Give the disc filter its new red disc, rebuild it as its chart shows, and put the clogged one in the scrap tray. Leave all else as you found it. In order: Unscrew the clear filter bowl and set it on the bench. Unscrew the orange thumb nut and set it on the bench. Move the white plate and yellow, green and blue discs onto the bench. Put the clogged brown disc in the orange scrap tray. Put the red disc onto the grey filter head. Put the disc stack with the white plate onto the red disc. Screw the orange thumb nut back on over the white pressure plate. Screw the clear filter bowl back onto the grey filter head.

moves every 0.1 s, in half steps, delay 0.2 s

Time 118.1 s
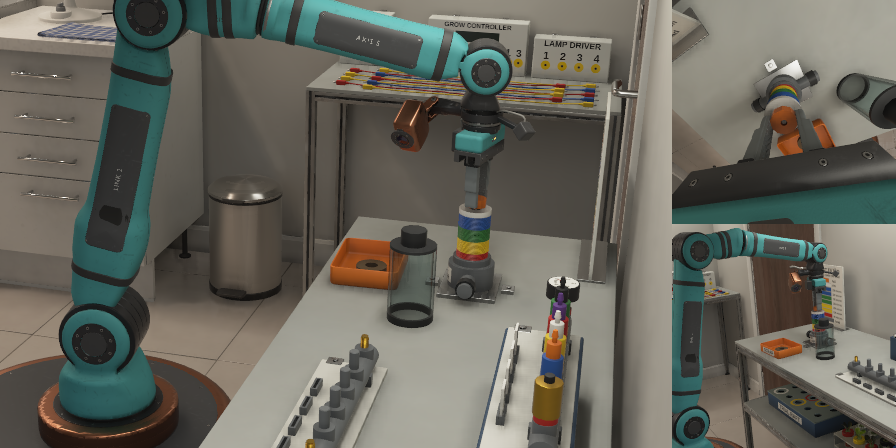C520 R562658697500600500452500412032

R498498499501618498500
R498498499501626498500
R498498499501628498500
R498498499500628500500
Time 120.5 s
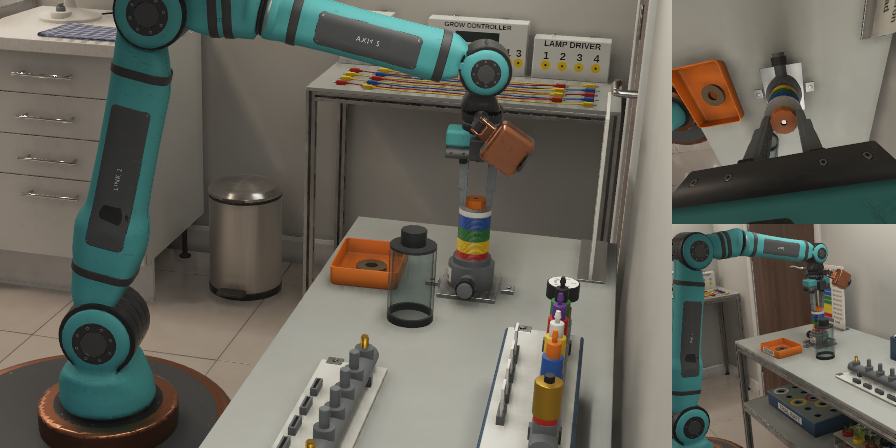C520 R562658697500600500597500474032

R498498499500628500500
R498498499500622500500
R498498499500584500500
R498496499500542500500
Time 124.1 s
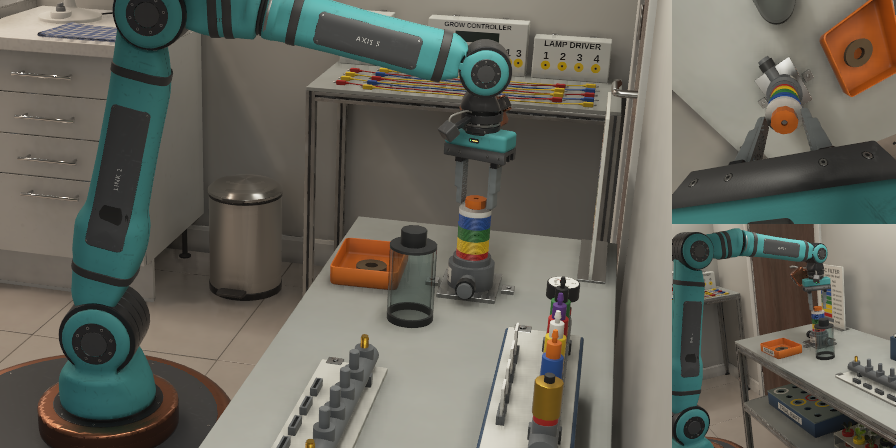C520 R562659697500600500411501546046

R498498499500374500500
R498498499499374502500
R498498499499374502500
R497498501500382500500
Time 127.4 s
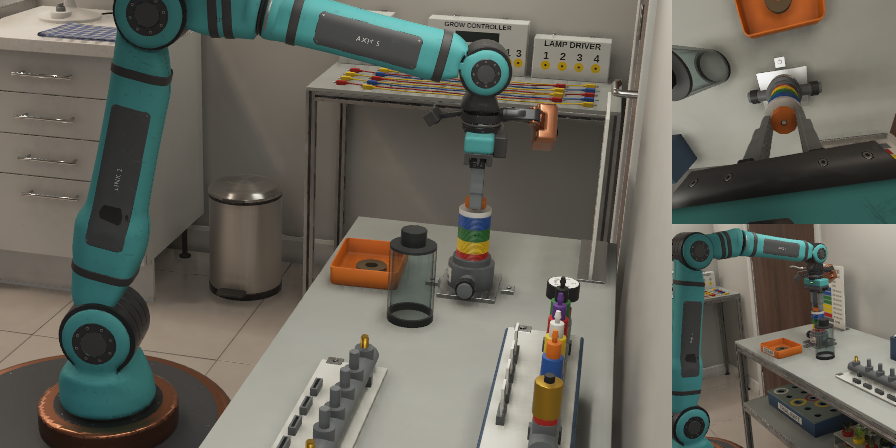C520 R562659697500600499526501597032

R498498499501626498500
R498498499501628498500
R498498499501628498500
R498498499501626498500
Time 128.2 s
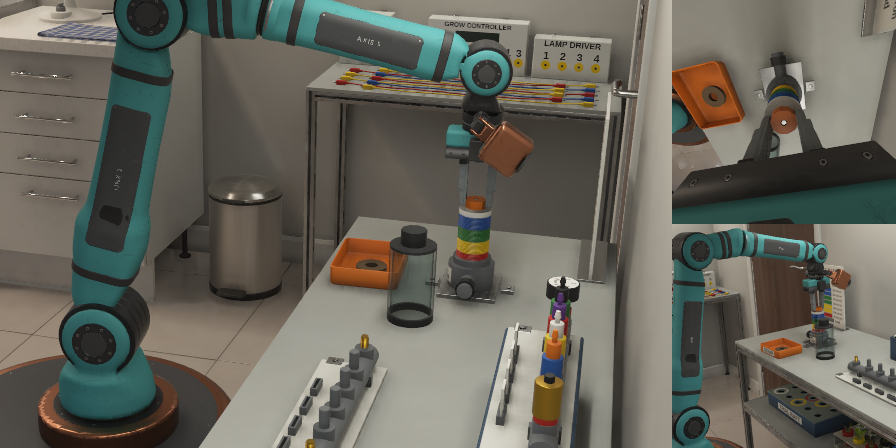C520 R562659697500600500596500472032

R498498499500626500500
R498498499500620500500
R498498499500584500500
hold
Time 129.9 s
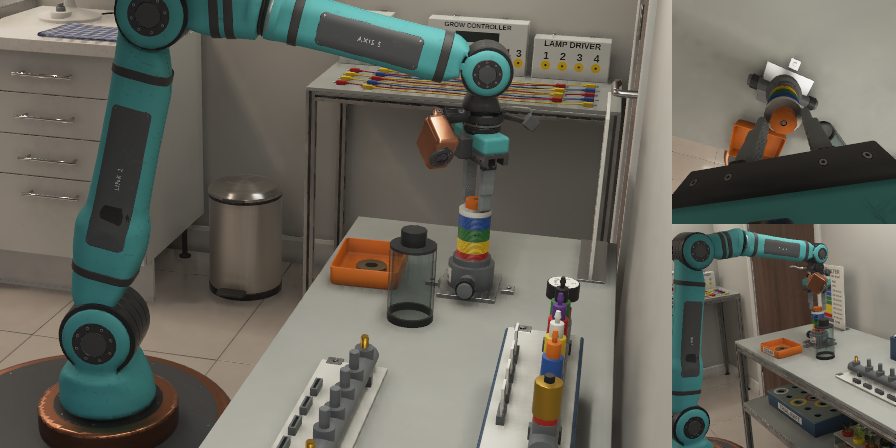C520 R562659697499600500544500410046

R498498499498376499500
R498496499498376499500
R496496498500374500500
R496496498501374498500
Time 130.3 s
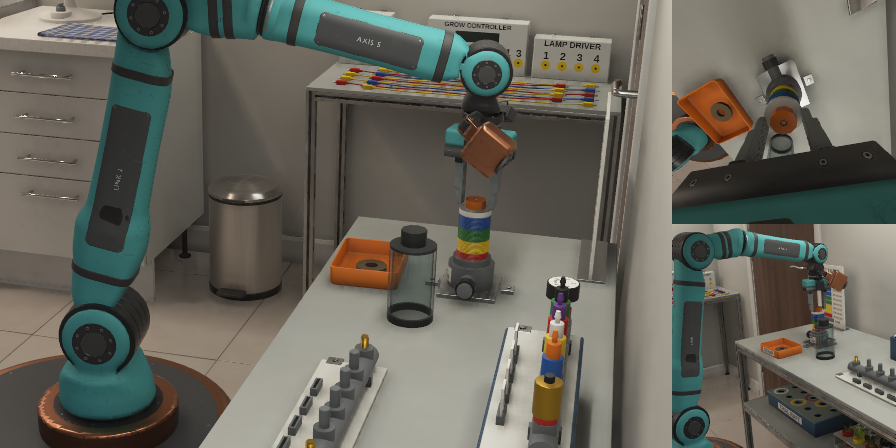C520 R562659697499600500594500467046

R498498499501374498500
R498498499501376498500
R497498501500376500500
R498498499500376500500
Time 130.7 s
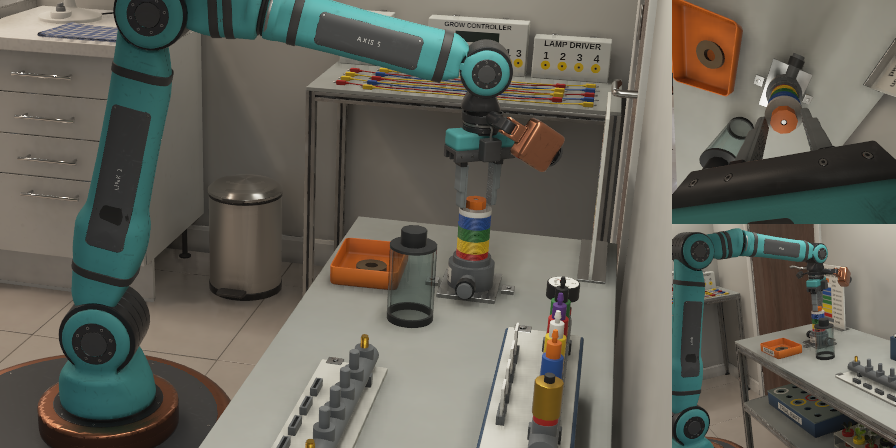C520 R562659697500600500590500544046

R498498499500376500500
R498496499501376498500
R498496499501374498500
R498496499500374500500
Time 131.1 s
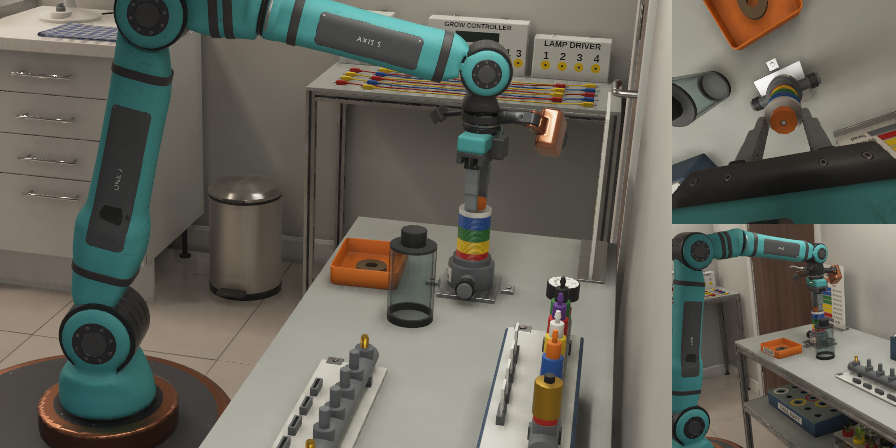C520 R562659697500600499533501595046

R498498499500374500500
R498498499502376501500
R496498498502376501500
R496498498500376500500
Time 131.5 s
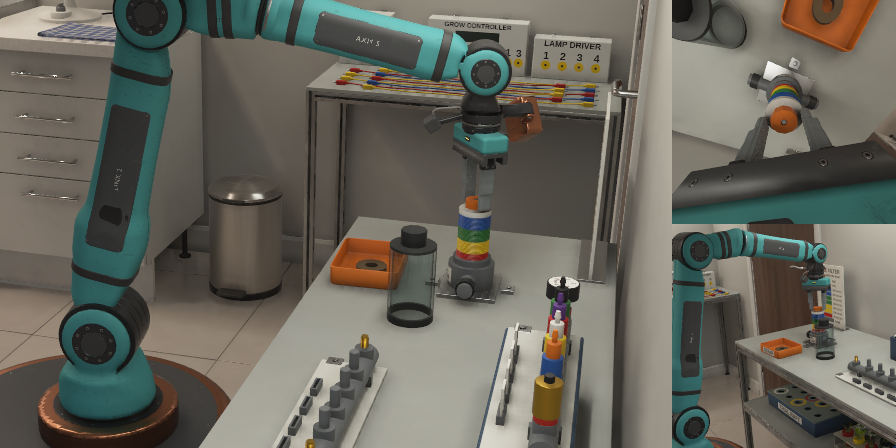C520 R562659697500600499456501590046

R497498501500376500500
R497496501500376500500
R498496499500374500500
R498498499500374500500
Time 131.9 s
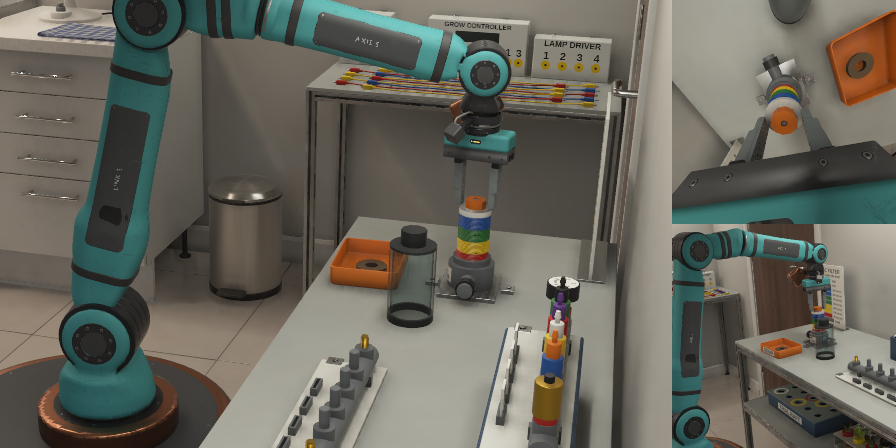C520 R562659697501600500405500532046

R498498499499398502500
R498498499499440502500
hold
hold
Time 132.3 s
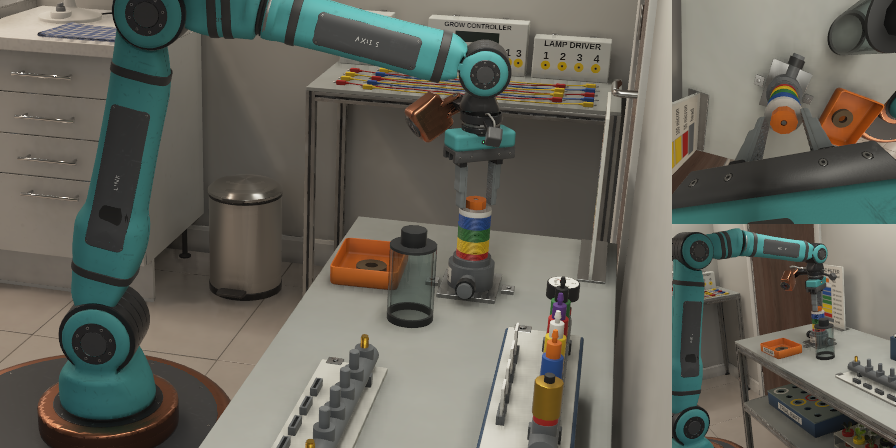C520 R562659697500600500409500459046

hold
hold
R498498499500500500460
R498496499500500500460
R498496499500500500460
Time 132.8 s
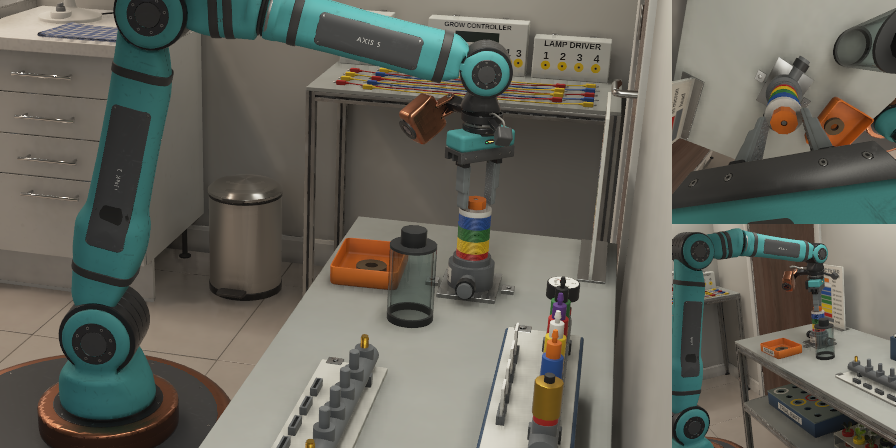C520 R562659697500600500414500450046

hold
R498496499501524498500
R498496499501566498500
R498496499500602500500
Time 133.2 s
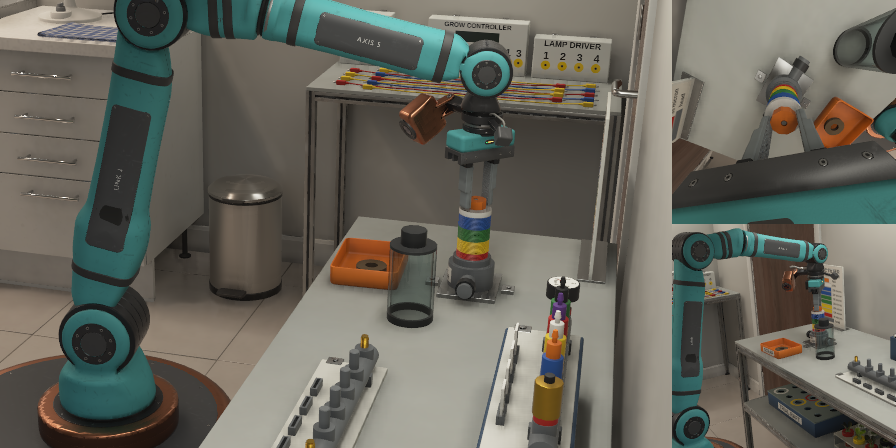C520 R562659697500600500413500450035

R498496499500620500500
R498496499500624500500
R498496499500626500500
R498496499500626500500
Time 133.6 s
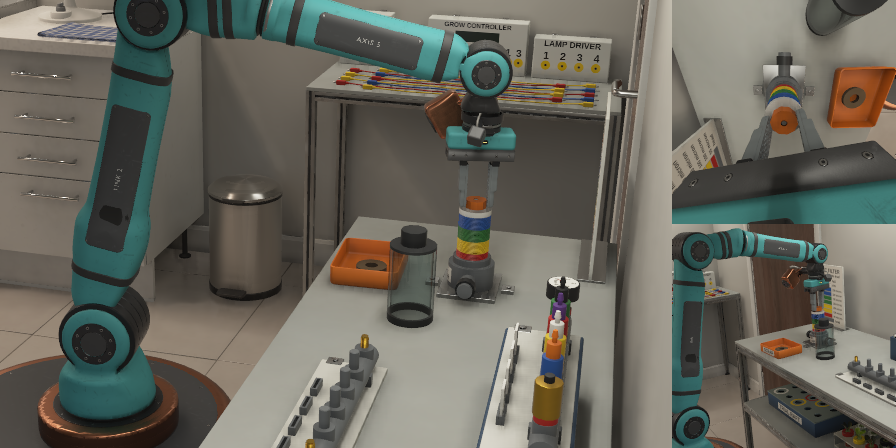C520 R562659697500600500400500510035

R498496499500624500500
R498496499500624500500
R498496499500624500500
R498496499500626500500
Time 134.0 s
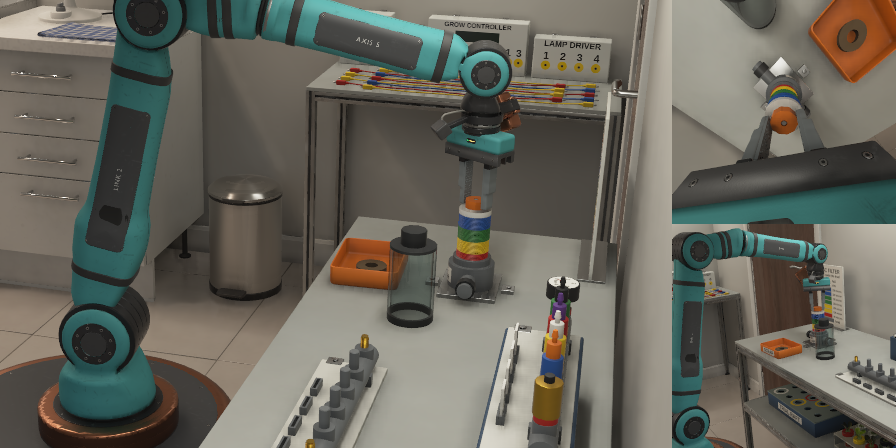C520 R562659697500600500436500577035

R498496499500626500500
R498496499500626500500
R498496499500624500500
R498496499500624500500
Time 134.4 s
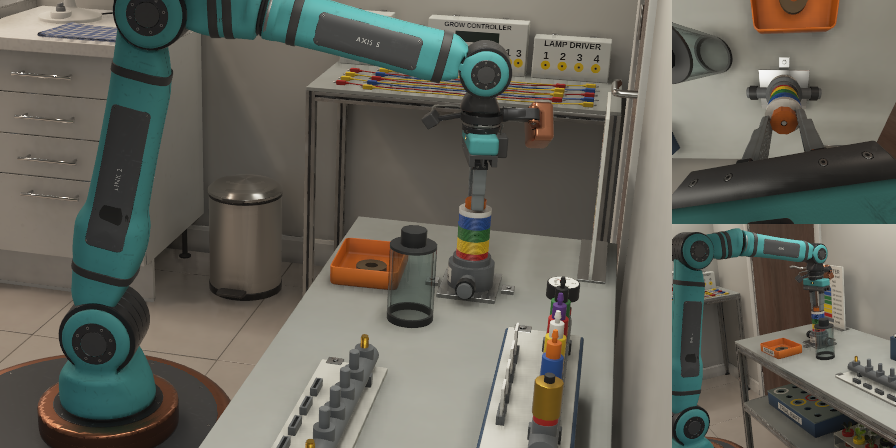C520 R562659697500600500510500600035

R498496499500624500500
R498496499500626500500
R498496499500626500500
R498496499500626500500
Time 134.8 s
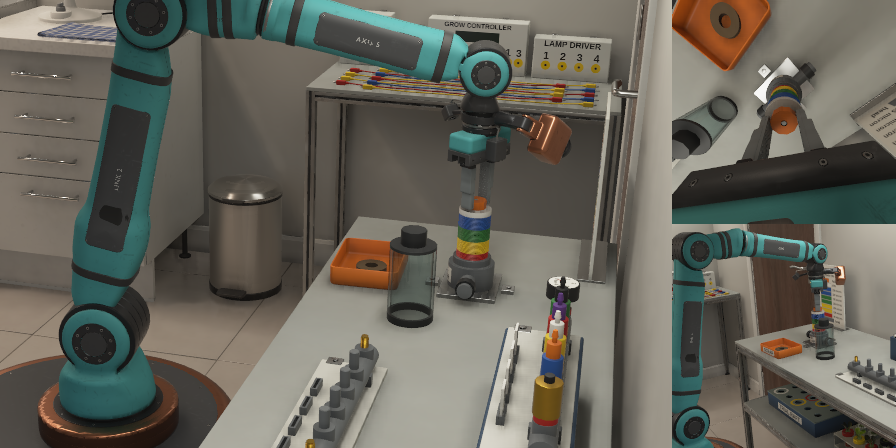C520 R562659697500600500577500564035

R498496499500624500500
R498496499500624500500
R498498499500624500500
R498496499500626500500
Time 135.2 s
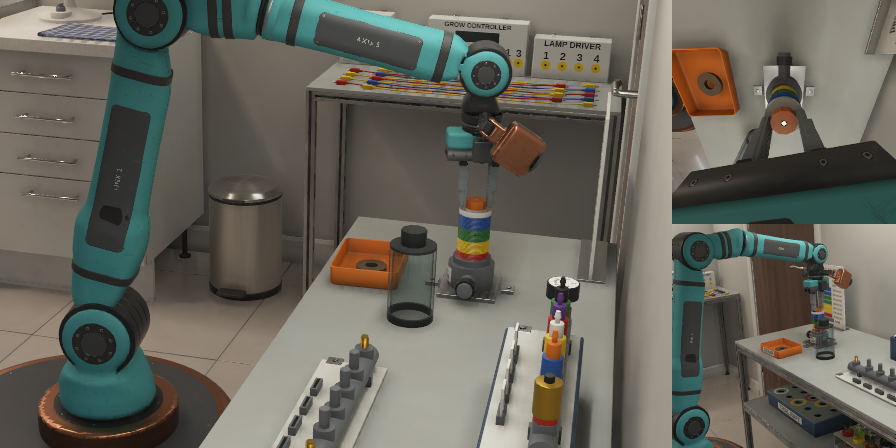C520 R562659697500600500600500490035

R498496499500626500500
R498496499500626500500
R498496499500624500500
R498496499500602500500
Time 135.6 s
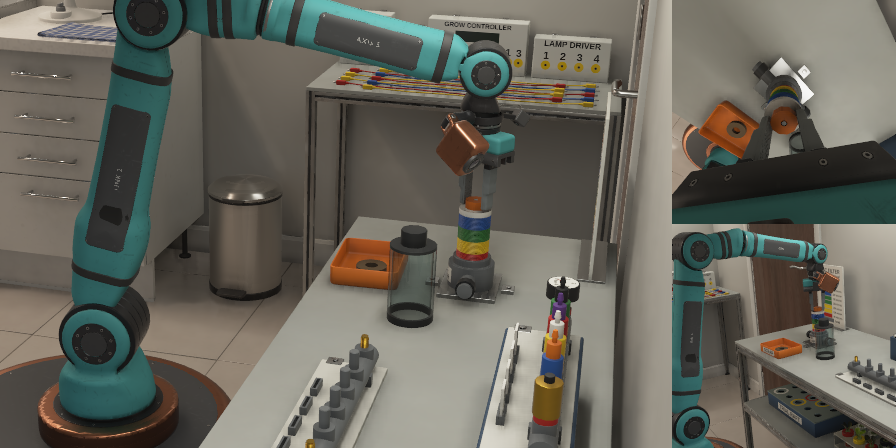C520 R562659697500600500563500422035

R498496499500560500500
hold
hold
hold
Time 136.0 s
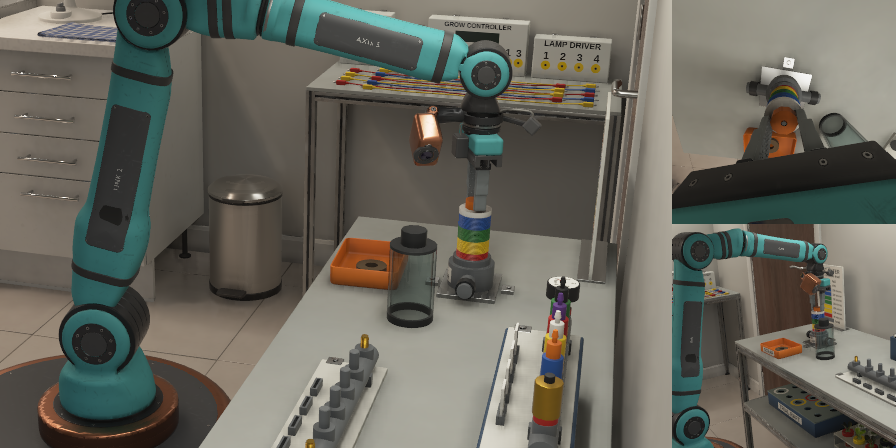C520 R562659697500600500513500401035

R498496499500500500511
hold
hold
hold
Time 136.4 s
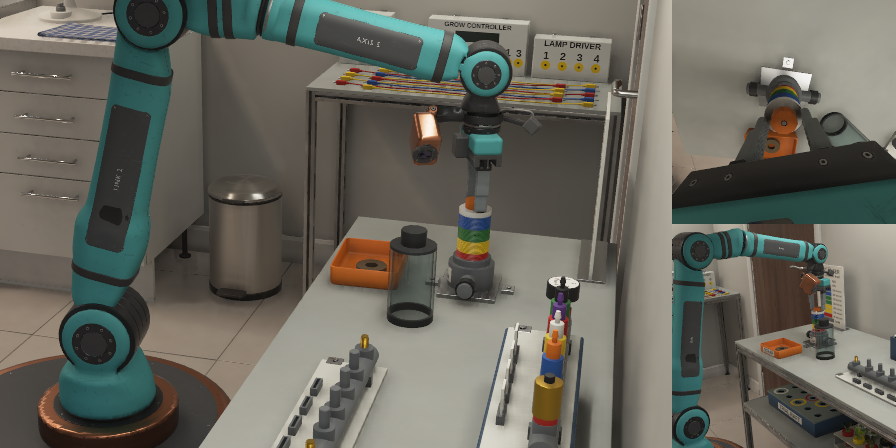C520 R562659697500600500513500401046

R496498498500492500500
R496498498500454500500
R498498499500410500500
R497498501500380500500
R497498501500370500500
